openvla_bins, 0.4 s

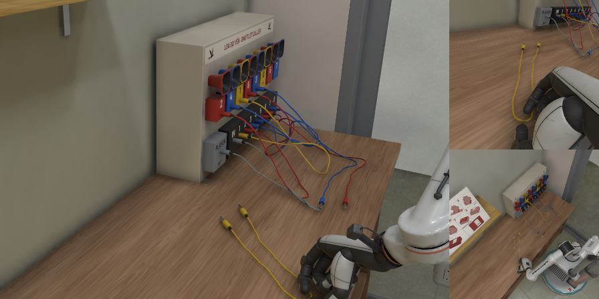R 160 295 1115, -50 84 23, -22 -37 90, 11, tips 24 43 154, 25 90 157, 9 61 105, -14 57 93, -30 55 84. Base. Camera 684, 4 -93 -37

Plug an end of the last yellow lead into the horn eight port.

133 114 125 127 142 134 20 128 128 128 128 128 128 128 128 128 128 128 128 128 128 128 128 128 128
